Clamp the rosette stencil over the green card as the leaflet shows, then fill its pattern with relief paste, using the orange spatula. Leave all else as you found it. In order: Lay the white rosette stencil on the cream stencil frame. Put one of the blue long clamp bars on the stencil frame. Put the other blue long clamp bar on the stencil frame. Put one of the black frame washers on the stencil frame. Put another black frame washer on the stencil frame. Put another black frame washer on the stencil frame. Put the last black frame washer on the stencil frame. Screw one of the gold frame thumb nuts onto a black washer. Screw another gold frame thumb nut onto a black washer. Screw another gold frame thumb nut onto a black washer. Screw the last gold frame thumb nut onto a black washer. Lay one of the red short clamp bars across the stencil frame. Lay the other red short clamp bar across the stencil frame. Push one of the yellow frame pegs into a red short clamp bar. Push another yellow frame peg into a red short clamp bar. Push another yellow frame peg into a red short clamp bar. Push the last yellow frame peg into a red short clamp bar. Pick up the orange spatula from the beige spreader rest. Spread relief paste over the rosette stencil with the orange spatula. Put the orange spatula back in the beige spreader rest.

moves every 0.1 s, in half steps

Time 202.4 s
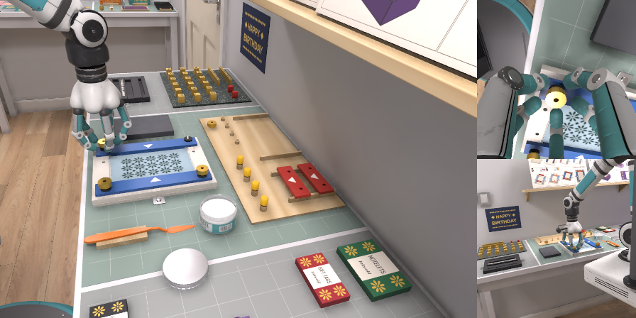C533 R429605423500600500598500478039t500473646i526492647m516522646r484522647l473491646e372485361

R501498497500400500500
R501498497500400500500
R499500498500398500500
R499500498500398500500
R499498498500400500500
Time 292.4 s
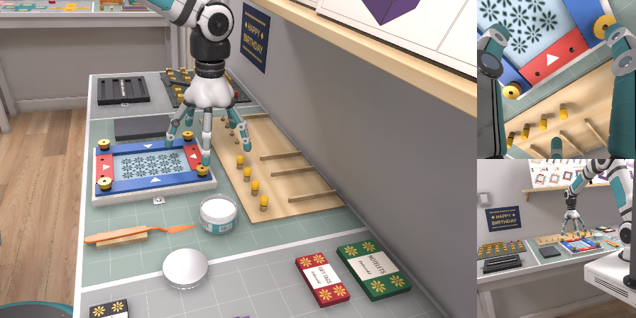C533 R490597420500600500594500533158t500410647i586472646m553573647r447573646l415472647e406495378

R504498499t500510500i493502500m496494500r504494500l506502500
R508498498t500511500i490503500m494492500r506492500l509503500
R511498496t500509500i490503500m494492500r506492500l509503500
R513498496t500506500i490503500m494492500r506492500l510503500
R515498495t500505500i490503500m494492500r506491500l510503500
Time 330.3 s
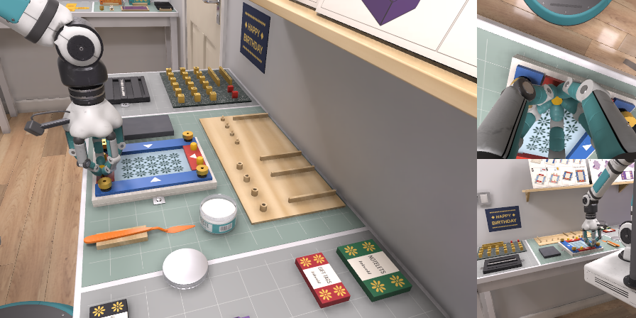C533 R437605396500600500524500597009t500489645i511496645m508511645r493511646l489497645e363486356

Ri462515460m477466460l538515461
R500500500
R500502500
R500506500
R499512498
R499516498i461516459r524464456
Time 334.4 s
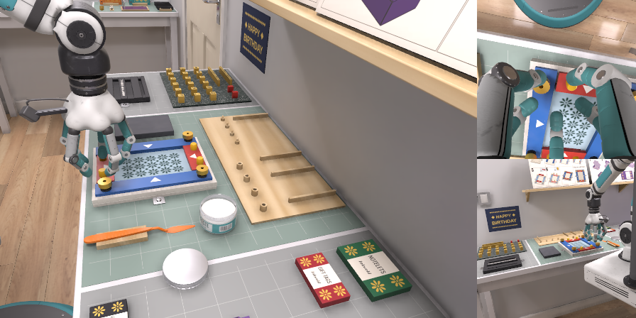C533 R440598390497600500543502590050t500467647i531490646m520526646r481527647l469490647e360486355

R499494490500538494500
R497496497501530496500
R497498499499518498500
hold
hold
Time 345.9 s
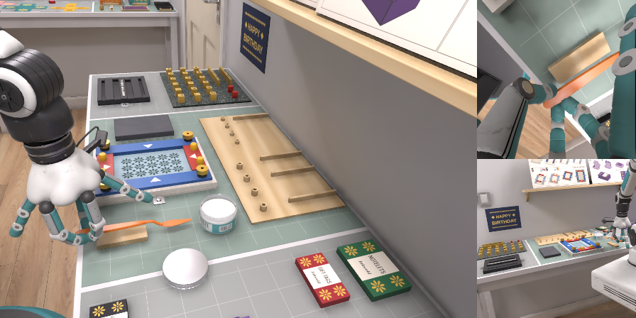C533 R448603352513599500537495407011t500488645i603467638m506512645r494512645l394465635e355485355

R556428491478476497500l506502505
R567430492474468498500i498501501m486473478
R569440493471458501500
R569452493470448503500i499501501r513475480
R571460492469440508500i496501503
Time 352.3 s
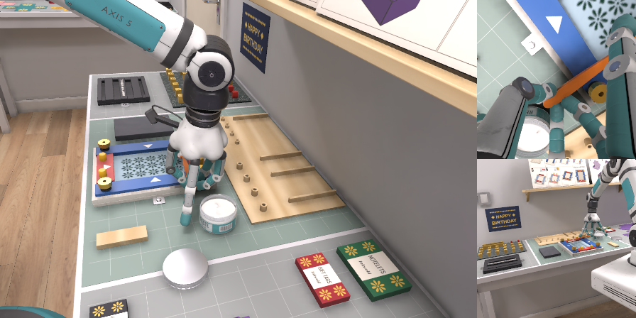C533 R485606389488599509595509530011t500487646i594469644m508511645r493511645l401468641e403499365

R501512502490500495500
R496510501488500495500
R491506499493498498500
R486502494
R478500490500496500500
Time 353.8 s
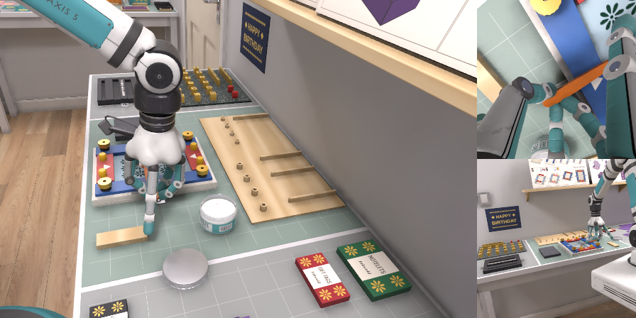C533 R466608383491600500591508541011t500487646i594469644m508511645r492511645l401468641e388492363

R465498490500494500500
R470498491500494500500
R476498491
R486500494498498501500
R495498497500498500500
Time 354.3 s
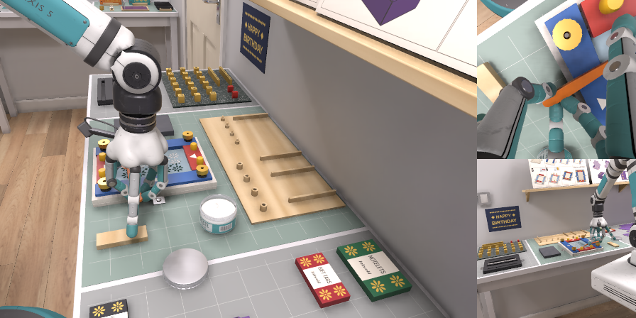C533 R460608381491600500589508545011t500487646i594469644m508511645r492511645l401468641e383490361

R497494499503498503500t500533472m495470479
R499490498508500504500
R502486499510500505500
R504482499511500507500
R503482497508500504500
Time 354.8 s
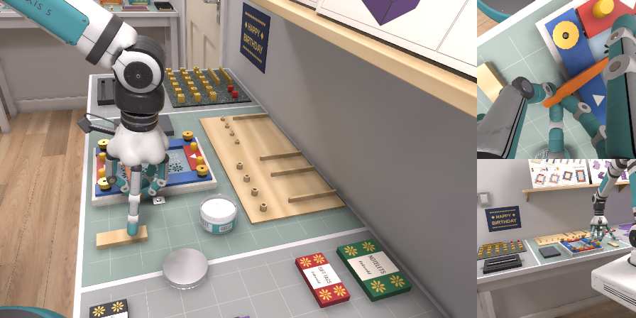C533 R460605381487599506588509546011t500486646i594469644m508511645r492511645l401468641e383490360

R503484495
R513476489495502497500
R527466479487502493500
R542454468481502491500
R556448457475504489500
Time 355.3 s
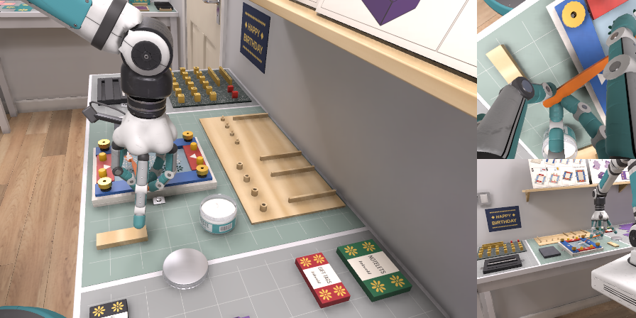C533 R466597376490600499589509544011t500486646i594469644m508511645r492510645l401468641e383490360

R565448452472506486500
R566448450472506484500
R568448449472506484500
R569448447469506482500
R571452446469506482500
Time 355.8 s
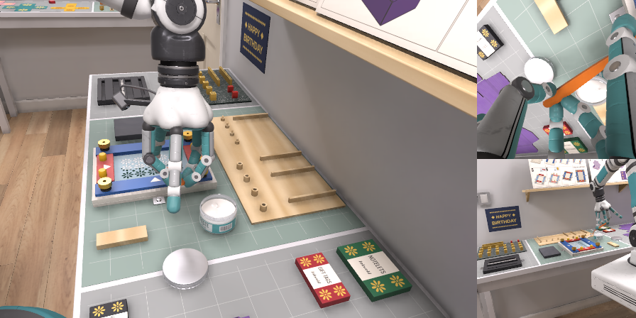C533 R485583362504596473593507537011t500486646i594469644m508511645r492510645l401468641e388491361

R569452447469504482500t500534472m495470480r504475484
R571454446471504482500
R568458449471504482500
R559466454474504483500
R547474464479504486500
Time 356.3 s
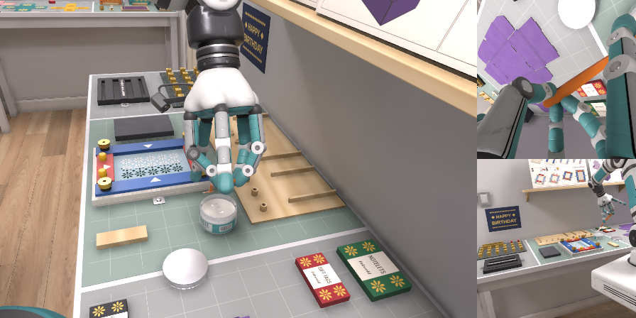C533 R505572348516584449595501532011t500486646i594469644m508511645r492511645l401468641e397496362

R528486476486502490500
R515494487
R505496494497500497500
R499498498
hold
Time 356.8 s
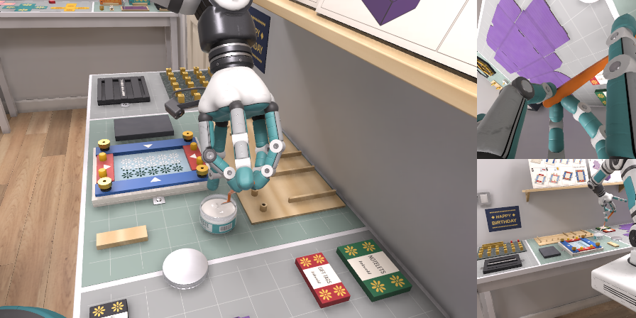C533 R509570344520580443595498531011t500486646i594469644m508511645r492511645l401468641e399497362

hold
R498506501
R497516503
R495524506498498501500
R496528508
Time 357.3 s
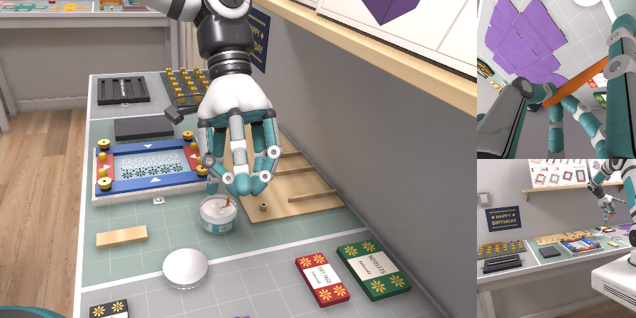C533 R509573345520579442595499531011t500486646i594469644m508511645r492511645l401468641e400497363

R495528512
R492524515
R491516518
R491512519
R492506521
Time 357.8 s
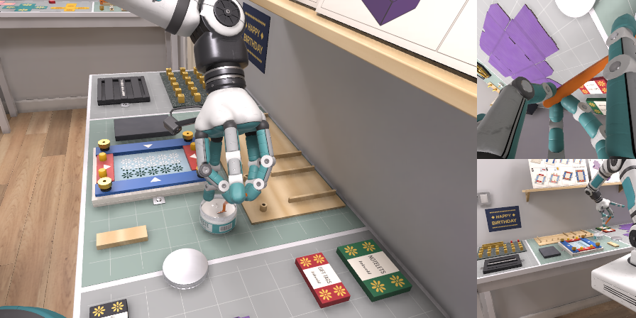C533 R508579349520579442595499531011t500486646i594469644m508511645r492511645l401468641e400498365

R491498519
R492488515
R494478508
R498466501
R499460498
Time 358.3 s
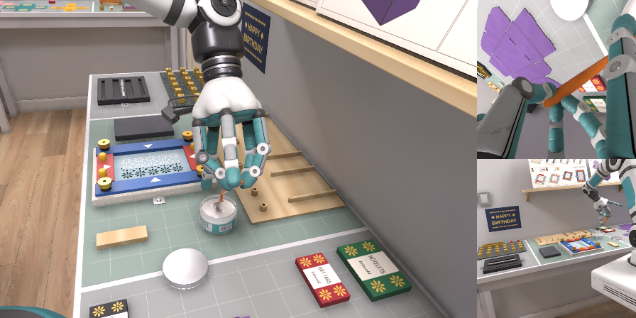C533 R506575353520579442595499531011t500486646i594469644m508511645r492511645l401468641e399497365

R494468500505500503500
R487482506509502503500
R478502517519504507500
R467520527530504509500
R457536537537506511500
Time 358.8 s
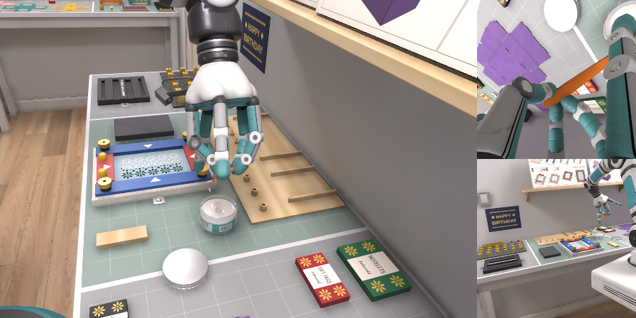C533 R502574357515587454596499529011t500486646i594469644m508511645r492511645l401468641e396495364

R453548542540508515500t500534471r503476485
R452562547543508516500
R452570547543510516500
R452574547541514516500
R453576544539516517500
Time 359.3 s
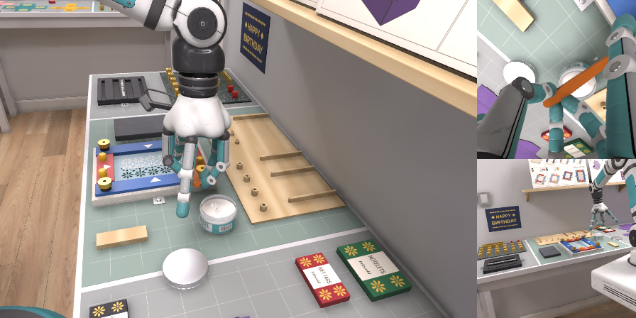C533 R488591371499599490598504520011t500486646i594469644m508511645r492511645l401468641e395494361

R461568537534516514500
R471556528526514511500
R480538517517510507500
R490520507509506503500
R494508502
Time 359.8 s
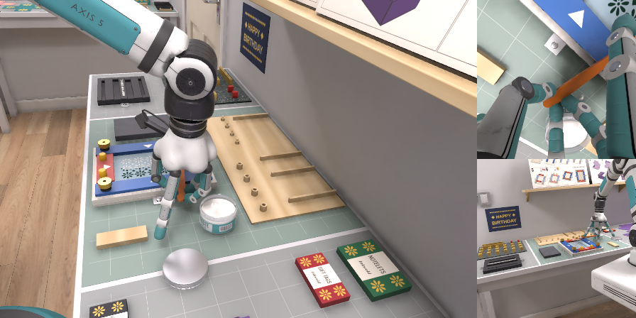C533 R481605379490599511599509510011t500486646i594469644m508511645r492511645l401468641e398496360

hold
hold
hold
hold
R500502500496500499500
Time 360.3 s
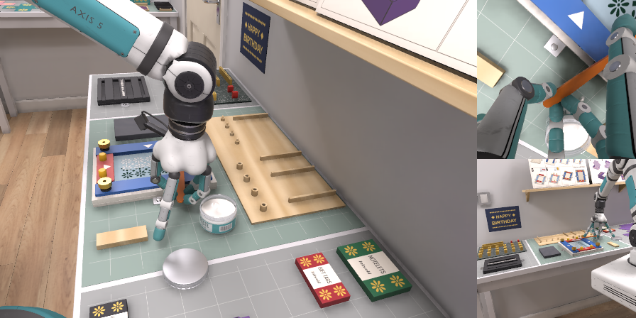C533 R481605379490599511599509510011t500486646i594469644m508511645r492511645l401468641e398496360

R502508499489500499500
R500512500487500498500
R497512499489500497500
R495506497493496498500
R492502496496492501500
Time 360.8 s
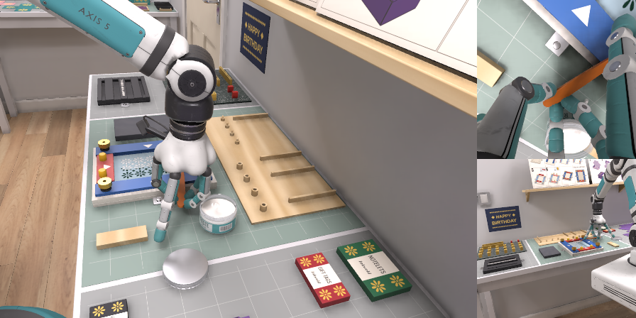C533 R481608378491600502599509511011t500486646i594469644m508511645r492511645l401468641e399496362

R487500493498488501500
R485498492500486500500
R483498493500482500500
R481498493500480500500
R481498493500480500500
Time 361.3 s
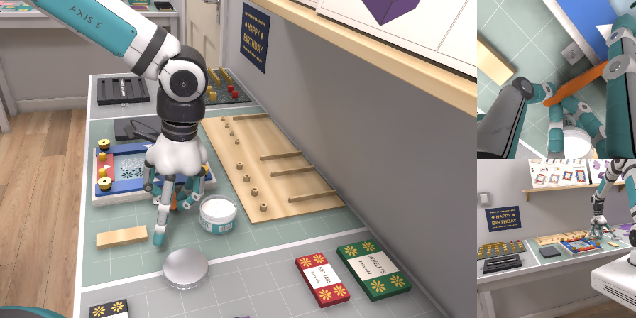C533 R477608377490600500596509525011t500486646i594469644m508511645r492511645l401468641e396495362

R481498493500480500500
R481500493500482500500
R482498495500482500500
R480498496500480500500
R480498496499480498500
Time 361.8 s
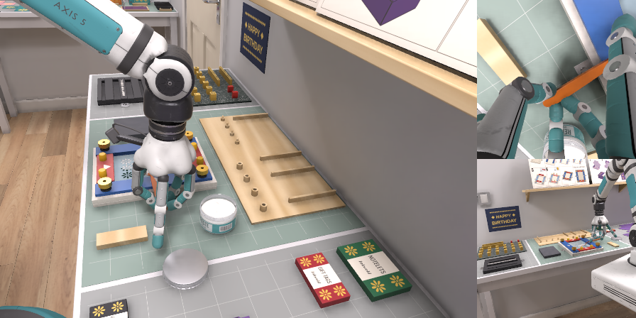C533 R472608375491600499590509543011t500486646i594469644m508511645r492510645l401468641e392493361

R478498497500480500500
R478498497500482500500
R482500497500484500500
R487498498500486500500
R489500499
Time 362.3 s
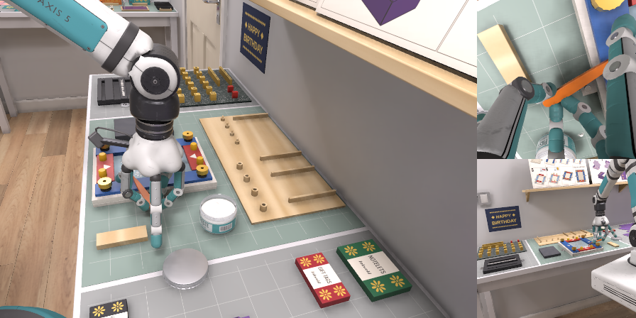C533 R468608375491600498582509557011t500486646i594469644m508511645r492510645l401468641e388492361

hold
R499494498503498501500m496470480r503476486
R501488497506498505500
R502484499509500508500
R502484499511502507500
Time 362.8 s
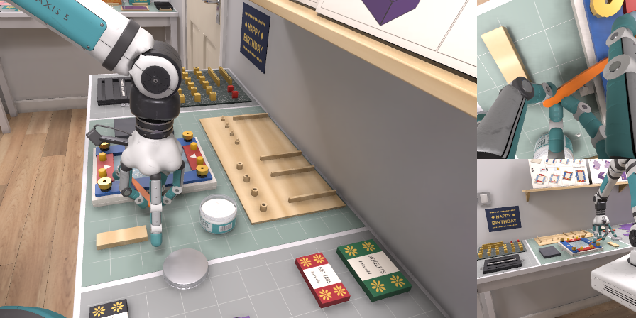C533 R467606375488599501581509558011t500486646i594469644m508511645r492511645l401468641e389492360

R501486497508508504500
R496490495502516499500
R493488492501530496500
R493484490502546493500
R489482485502560493500
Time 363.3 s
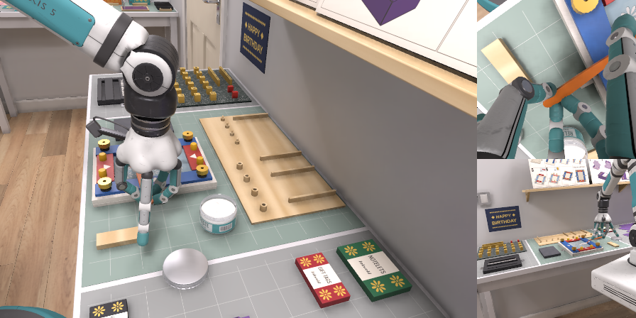C533 R467603374490599508592506538011t500486646i594469644m508511645r492511645l401468641e385490358

R483484480502568493500
R474486472503572495500
R466490465503574495500
R456496455501574496500
R449502451499574498500
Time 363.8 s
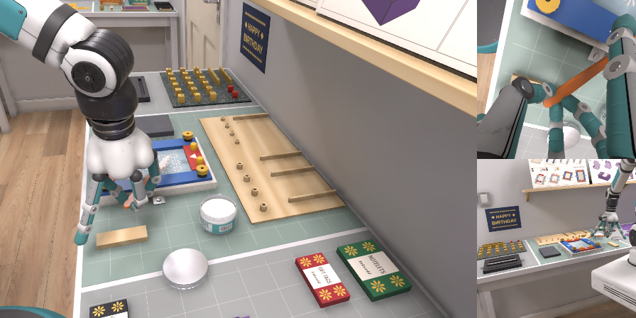C533 R459600366503599512596501471011t500486646i594469644m508511645r492511645l401468641e370486355

R448508454500576500500
R451512459500576500500
R458520465500574500500
R462524472498572501500
R468526479499560503500
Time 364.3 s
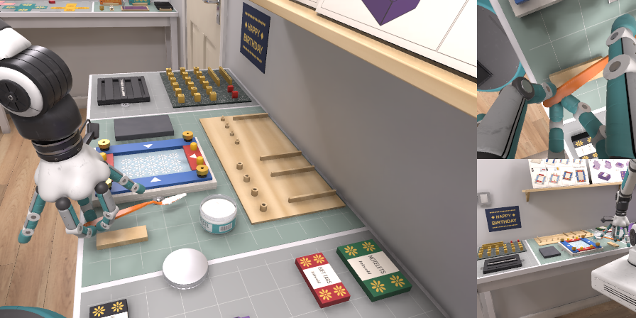C533 R447605355510599507553501415011t500486646i594469644m508511645r492511645l401468641e357485355

R477524486500546500500
R487518492500528500500
R494510495500514500500
R497506499
hold
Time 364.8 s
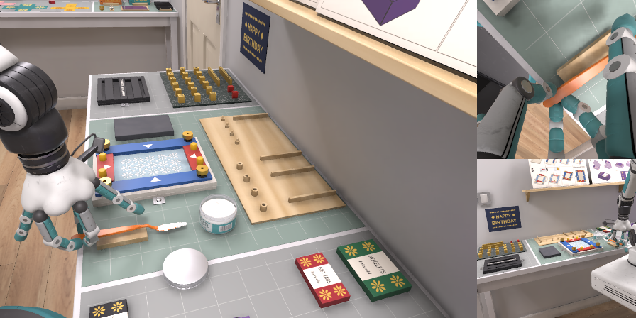C533 R443609353512599505531501405011t500486646i594469644m508511645r492511645l401468641e356485355

hold
hold
hold
hold
R502500499
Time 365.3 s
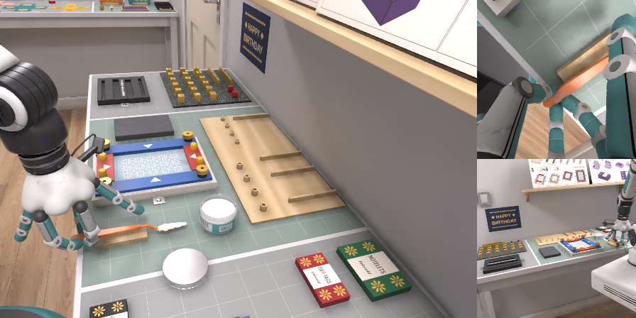C533 R443609353512599505531501405011t500486646i594469644m508511645r492511645l401468641e356485355

hold
hold
hold
R500504500
R500510500
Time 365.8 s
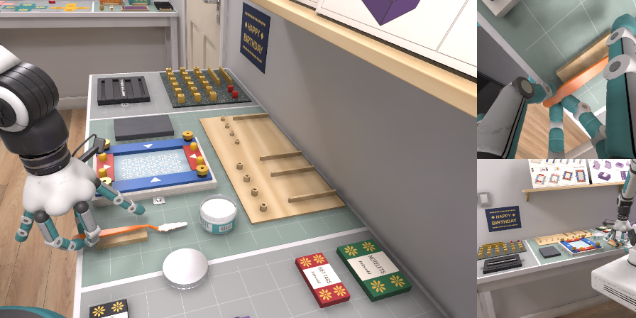C533 R444610353512599504531501405011t500486646i594469644m508511645r492511645l401468641e356485355

R500512500499502503500
R502510499t501528480i504499497m494477485r506483490
Rt500510494i502500499m498492496r501494497
Rt500499500i501500500m501500500r499500500
hold
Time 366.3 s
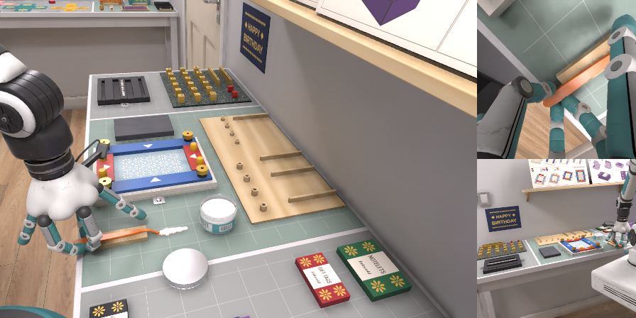C533 R444612353511599504530500405013t500485646i594470644m509512646r492512646l401468641e359485355

Rm501500500r499500500
Rt500500499m501500500r498500500
Rt500498499i504498497m502503500r497503500l497499498
Rt500493499i509497494m505507500r494506500l494498495
Rt500492500i513496491m505507500r494507500l491497493
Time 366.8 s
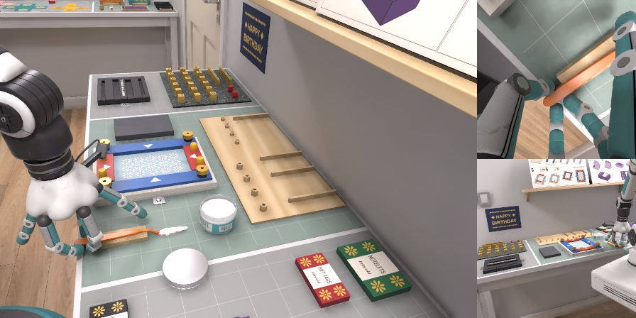C533 R444612353511599504530500405021t500481646i598468641m511515646r489515646l399467639e359485355

Rt500495501i512496491r497505501l493498495
Ri508497493m501502501r499502501
Ri506498494l495499496
Ri504499496l494498495
Ri503499497
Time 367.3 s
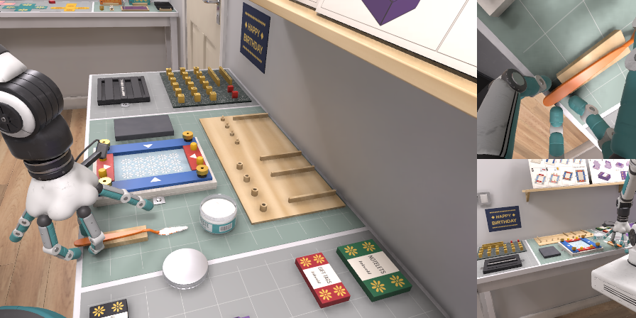C533 R444612353511599504530500405032t500476647i611464631m514520647r486519647l390464632e359485355

Rl497499497
Rt500499500m501501500r499501500
R499494498t500495500m503504500r497504500
R499488498t500492500m505507500r495507500l497499497
R500476500t500490500m506509500r494509500
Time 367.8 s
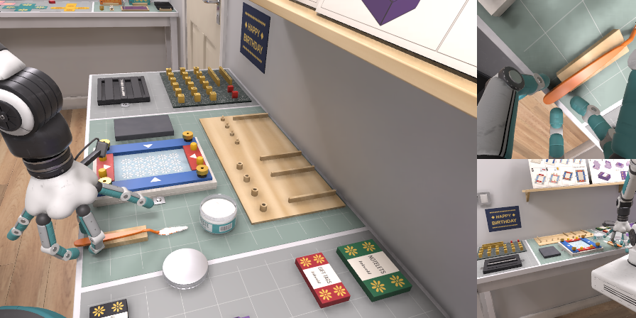C533 R444611353511599504530500405040t500471647i612463629m516523647r484522646l389464631e358485355

R500466500t500491500m506508500r494508500
R499454498
R501444497501500502500
R507432496499500504500
R510420493498500507500
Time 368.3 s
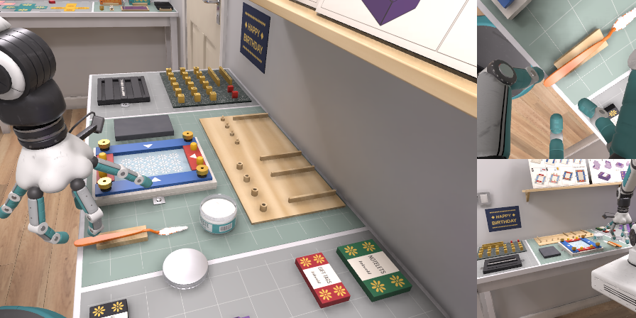C533 R444597352509599504530501405059t500462647i612463629m522530647r478530646l388464630e350486355

R512410490497500509500
R513408488495500512500
R513428488497500509500
R512456490498500507500
R508490491497500505500
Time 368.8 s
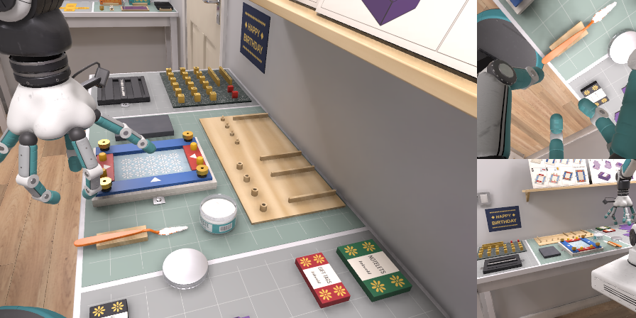C533 R447577350501600501530500405059t500462647i612463629m522531647r478530646l388464630e349486355

R505520494
R501534497
R500534500
R500526500
R500516500
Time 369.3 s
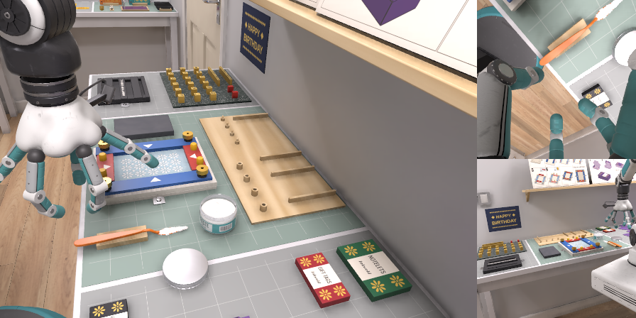C533 R448584349500600500530500405059t500462647i612463629m522531647r478530646l388464630e353485355

hold
hold
hold
hold
hold
